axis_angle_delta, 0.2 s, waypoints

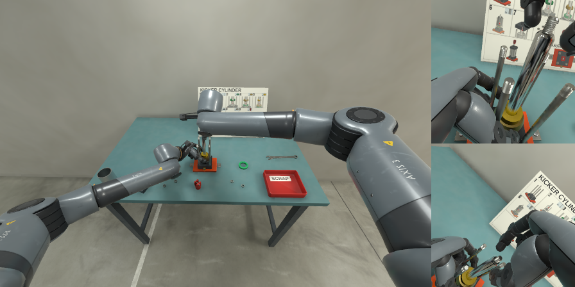R 664 51 213, 0 0 -100, 99 16 0, 15, tips 17 24 123, 25 68 124, 6 44 74, -13 40 67. L 662 64 72, 6 -72 -70, -97 -19 11, 26, tips 17 -17 124, 26 -75 124, 6 -45 63, -13 -42 57. Base. Head 0 42. Camera 133 0 632, 74 0 -67, 0 -100 0

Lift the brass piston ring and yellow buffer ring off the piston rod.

right position: 0.1 0.0 -1.2; rotation: 0.86 -0.50 0.12 0.1; gripper: 0.0; thumb: 0.1 1.2 -0.3; index: -0.1 -1.2 -0.3; middle: 0.0 0.0 -0.3; ring: 0.0 0.0 -0.3
left position: 0.1 0.0 -0.2; rotation: 0.87 0.28 0.40 0.1; gripper: 1.1; thumb: 0.1 -1.4 -0.2; index: -0.1 1.0 -0.2; middle: 0.0 0.0 0.0; ring: 0.0 0.1 0.0
base: 0.0 0.0 0.0
head: 0.1 0.0
